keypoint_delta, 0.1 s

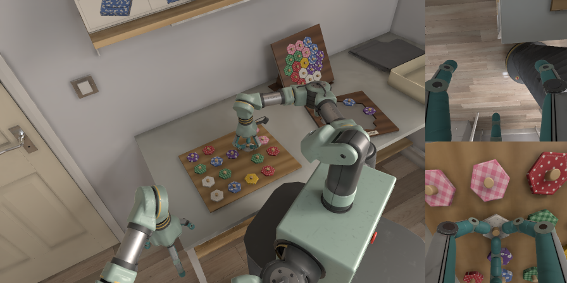R 26 963 929, 0 100 0, -18 0 -98, 23, tips 0 -20 132, 17 10 132, -17 10 132. L -229 822 410, 0 100 0, 62 0 79, 142, tips 0 82 147, 71 -41 147, -71 -41 147. Base. Camera 1781, -10 70 71, 99 14 0

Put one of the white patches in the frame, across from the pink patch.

R500500500499500494501500506t500505500i496498500m504498500 L500500500 B500500500
